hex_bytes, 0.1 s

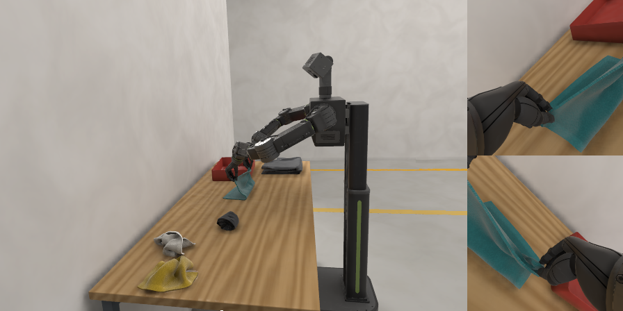R 69 555 2067, 14 99 -3, -97 15 20, 0, tips 13 37 103, 19 48 106, 3 44 103, -10 42 102, -24 42 92. L -24 552 1837, 20 98 6, 89 -15 -44, 0, tips 13 -33 106, 19 -45 106, 4 -43 107, -10 -39 102, -23 -40 92. Base. Camera 676, -1 22 98, 100 6 0

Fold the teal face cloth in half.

7FC83580283A7FF811FE18008008008008008008008008008008008008008008007F17C88047CB7EB802FFF800800800800800800800800800800800800800800800800800800
